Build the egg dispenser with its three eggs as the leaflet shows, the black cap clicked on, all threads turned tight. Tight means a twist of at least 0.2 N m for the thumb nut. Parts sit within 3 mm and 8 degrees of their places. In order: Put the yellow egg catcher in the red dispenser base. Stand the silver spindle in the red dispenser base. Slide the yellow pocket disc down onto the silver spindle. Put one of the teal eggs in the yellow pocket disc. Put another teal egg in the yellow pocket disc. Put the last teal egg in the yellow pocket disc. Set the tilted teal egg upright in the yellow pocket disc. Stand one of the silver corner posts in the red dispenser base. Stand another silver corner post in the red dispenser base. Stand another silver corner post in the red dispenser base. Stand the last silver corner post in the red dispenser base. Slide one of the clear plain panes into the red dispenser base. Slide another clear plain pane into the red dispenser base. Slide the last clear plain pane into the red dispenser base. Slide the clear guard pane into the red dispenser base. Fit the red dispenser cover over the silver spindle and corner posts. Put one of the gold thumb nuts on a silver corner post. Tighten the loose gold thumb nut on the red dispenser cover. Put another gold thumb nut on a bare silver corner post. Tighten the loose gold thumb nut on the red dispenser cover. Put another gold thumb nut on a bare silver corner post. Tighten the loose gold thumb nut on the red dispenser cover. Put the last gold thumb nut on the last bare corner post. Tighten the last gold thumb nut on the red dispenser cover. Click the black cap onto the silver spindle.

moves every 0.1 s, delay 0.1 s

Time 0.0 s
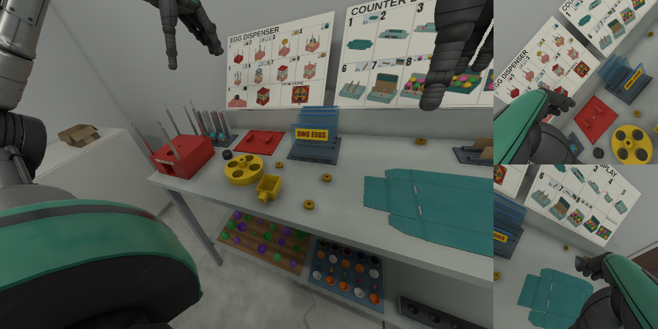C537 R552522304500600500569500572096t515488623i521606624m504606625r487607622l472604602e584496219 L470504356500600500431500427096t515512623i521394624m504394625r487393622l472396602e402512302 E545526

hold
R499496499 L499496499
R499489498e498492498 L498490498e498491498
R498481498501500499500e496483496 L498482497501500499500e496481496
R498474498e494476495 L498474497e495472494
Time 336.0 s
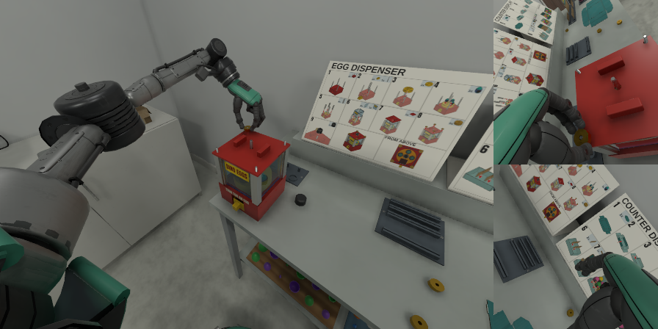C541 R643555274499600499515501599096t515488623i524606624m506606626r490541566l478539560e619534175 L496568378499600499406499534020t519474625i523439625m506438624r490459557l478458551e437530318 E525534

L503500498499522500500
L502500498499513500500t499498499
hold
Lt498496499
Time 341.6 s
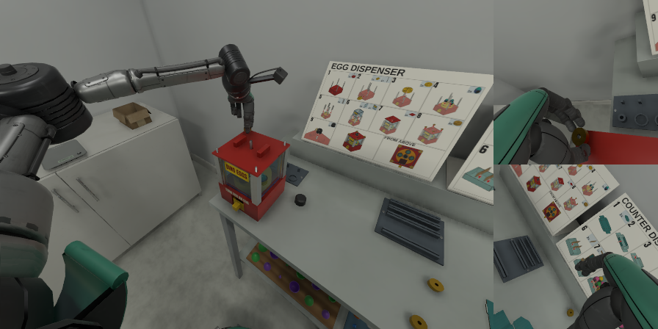C541 R643555274499600499515501599096t515488623i524606624m506606626r490541566l478539560e619534175 L495568378500600497505497400022t515473625i524437626m506435625r491460565l479461558e420521312 E525534

L500499499501443503500t501495498i499502499m500501499e552494512
L500499500500475502500t502490497i499504498m500503498r500500497l500500498
L501500500499520501500t503486495i499507497m500506497
L499500501499549500500t503488497l501500497e458504490
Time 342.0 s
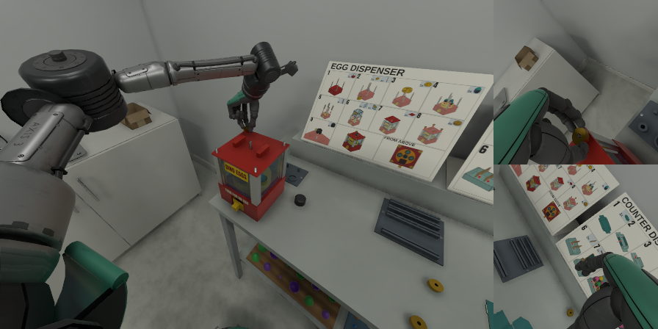C541 R642555274499600499515502599096t515488623i524606624m506606626r490541566l478539560e618534175 L495568378499600497553498415019t514470624i524438625m506436625r490459564l479461558e435519316 E525534

L499500500499557499500t502491498i499504499m500505498r499500497
L501500501499557498500t501489497i499505499m500505498l501499498
L502500501499556498500t499488497i499506498r500500497l500500498e470511489
L502500501500542498500t499486496m500505498r500500497l500500498
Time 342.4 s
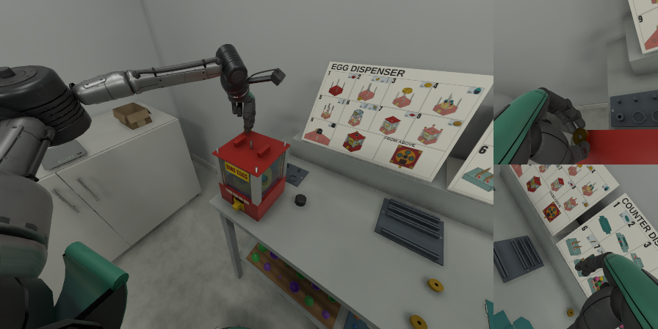C541 R643555274499600499515501599096t515488623i524606624m506606626r490541566l478539560e619534175 L496568378498600497475497403018t516471624i524439625m506437624r490459561l479460555e419522312 E525534

L501499502501520498500l500500498
L501500502i499504499r500499497l500499498
Lt500490498i499501500m500501500l500499498
Lt501495499i500500501m500501500l500499499
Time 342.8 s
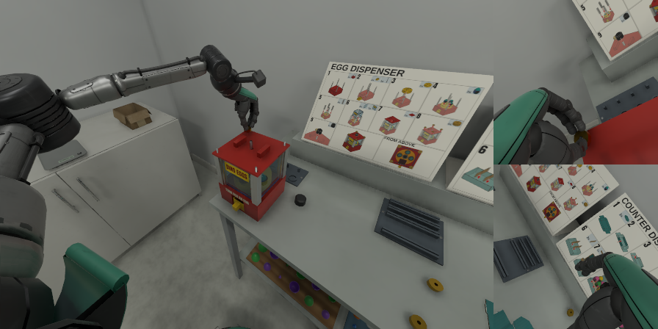C541 R643555274499600499515501599096t515488623i524606624m506606626r490541566l478539560e619534175 L496567379499600499449498414010t515466623i523443623m506439624r490459559l479460553e414524310 E525534

L501504501499512500500t501494498r500499500
L501504501498532500500t501493498i500501500m500502500
L501504501498545500500t501491497i500502499m500502499
L502504501499550499500t501490497r499499499
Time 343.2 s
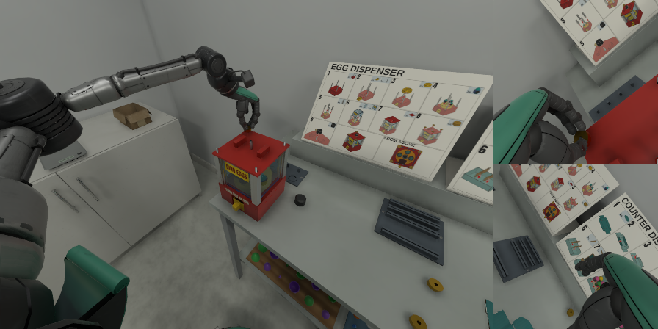C541 R643555274499600499515501599096t515488623i524606624m506606626r490541566l478539560e619534175 L496567379498600498426497433010t515467623i523443624m506440624r490458558l478459552e414525310 E525534

L502504501499551499500m499502499l500499499
L502504500498554499500e538507516
L503504500498555498500e551504517
L504504500498546498500t500494498i500499500m501500500r500500501l501501501e552503513
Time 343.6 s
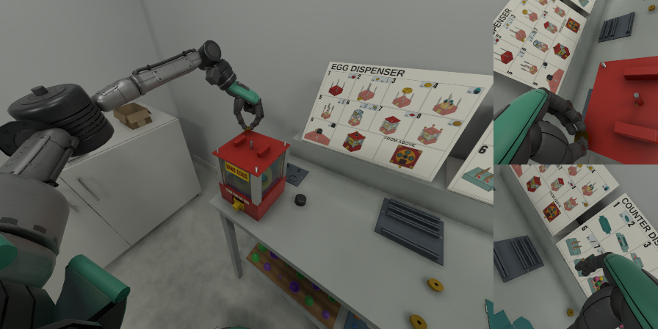C541 R643555274499600499515501599096t515488623i524606624m506606626r490541566l478539560e619534175 L496567378498600499400498502010t516466623i523443624m506440623r490457557l478458551e424529315 E525534

L504504499498534499500t499502500i500493501m501495501r500501504l501501503e547501508
L503504499498528500500t498507501i501489502m501492502r500502508l501502504
L503504499499526500500t498507501i500490502m500493502
Lt497507501r500501505l501502504
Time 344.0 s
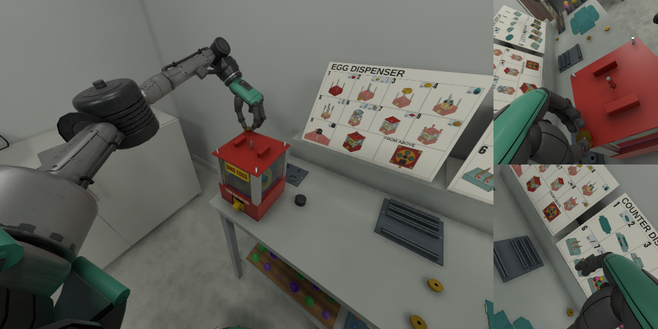C541 R643555274499600499515501599096t515488623i524606624m506606626r490541566l478539560e619534175 L496567378499600498411500545017t517468623i524437625m507436624r490459561l479459554e444529319 E525534

L501504500499495500500t496507501
L499505501499480500500t495506501
L498505501499475500500t495506501l500500502
L498505501500472501500e457502494
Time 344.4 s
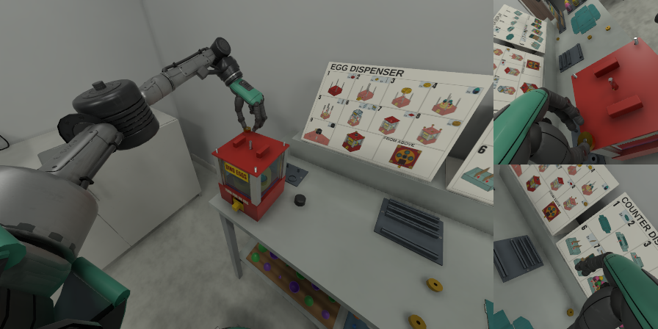C541 R643555274499600499515501599096t515488623i524606624m506606626r490541566l478539560e619534175 L497567378499600499409499541024t515472623i523432626m506432625r490460566l479461558e443530320 E525534

L499505502500461501500t498507502e450498489
L498504501500449501500t500508502
L497504500500446500500
L497504500500447499500t503509502
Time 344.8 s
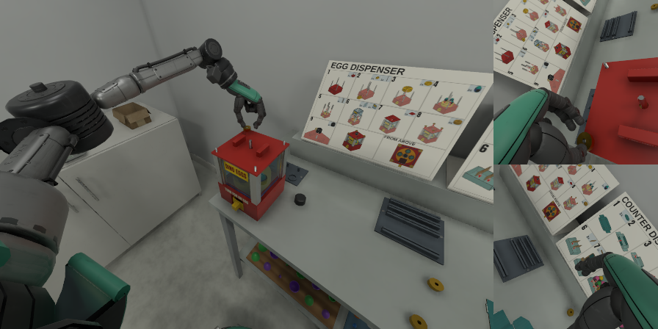C541 R642555274499600499515501599096t515488623i524606624m506606626r490541566l478539560e618534175 L496567379497600499402497481025t511472624i523432626m506432625r490460566l479461559e423528315 E525534

L498504500500449500500
L499501500501449500500t503501501e490486493
L500499500501448501500t501496499
L500499499501446501500t501494499
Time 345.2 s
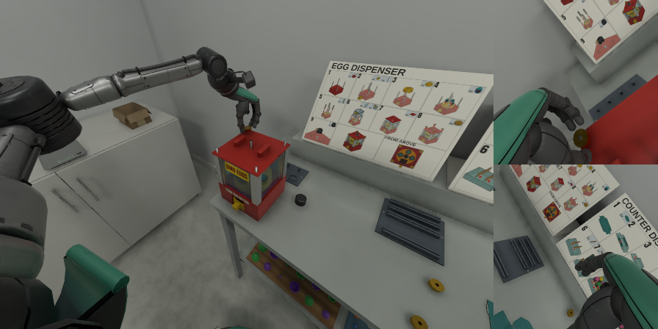C541 R643555274499600499515501599096t515488623i524606624m506606626r490541566l478539560e619535175 L495568379498600497441497420032t515479626i523432626m506432625r490460566l479461559e414525310 E525534

L499501499501445502500t500490499i500505500m500505500
L499500501502443502500t500493500i500506500e534487513
L499500500502441502500t500494500i500506500m500505500
L500498500502441502500t501496498i500502499m500501499e551490513
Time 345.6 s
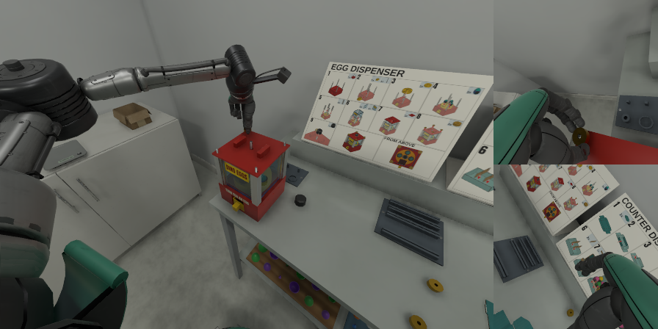C541 R643555274499600499515501599096t515488623i524606624m506606626r490541566l478539560e619534175 L495569378499600497506497400022t515472625i523436626m506435626r490460566l479461559e422520313 E525534

L500499499501459502500t502490497i500503498m500503498r500500498l500499498
L500499500500502502500t502486495i499505497m499505497r500500497l501500497
L500500501499539500500m499507497l501500497
L499499501499555499500t502487497i499505499r500500497l501499497e455506489
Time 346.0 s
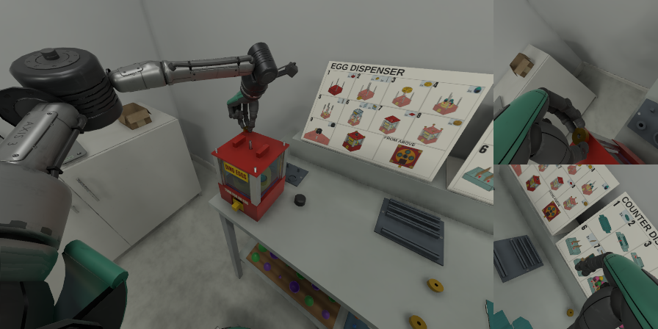C541 R642555274499600499515501599096t515488623i524606624m506606626r490541566l478539560e618534175 L495569378498600498543498410018t515470624i524438624m506436625r490460564l479461557e433518316 E525534

L500500501499557499500r500500497l501500498
L502500501499557499500l500500498
L502503501498555499500t500494499i500502500m501502500r500499497l500500498
L502504501499553498500e486511495
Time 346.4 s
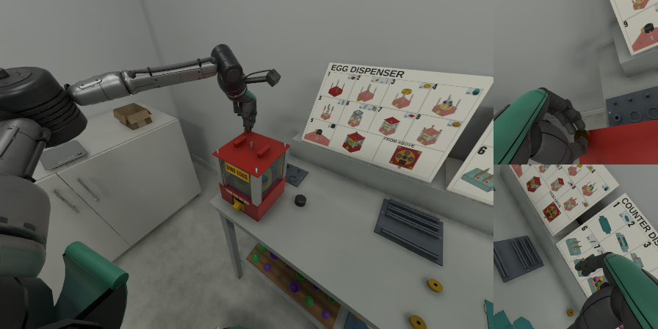C541 R643555274499600499515501599096t515488623i524606624m506606626r490541566l478539560e619534175 L496568379498600498463497407010t516465623i523441624m505439624r490460561l479461554e418522312 E525534

L501504501499551498500t500494498i500501500m500503500r500499498l500499499
L501504501499551498500t500492497m500503499r500499498l500499499
L502504501498551498500t499491497i500502499
L502504501498552498500t499491497r500499498l500499499
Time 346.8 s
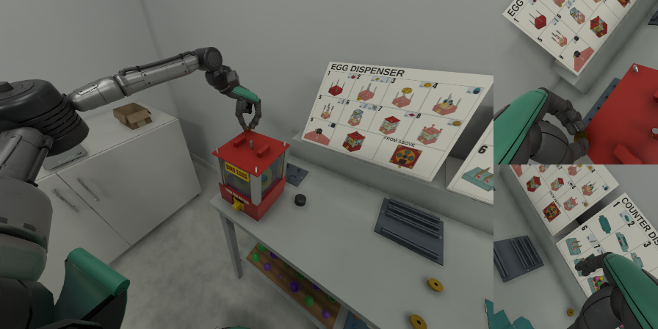C541 R643555274499600499515501599096t515488623i524606624m506606626r490541566l478539560e619534175 L496567378498600498410497457011t517467623i523442624m506440624r490459558l478460553e416526311 E525534

L502504501498555498500
L503504500498550498500t498493498i500499500m500501499r500499500e552503515
L504504499499539498500t497499499i500495501m500497500r500502503l500500502
L504504499499530499500t496506501i500491502m500493501r500502507l500501503
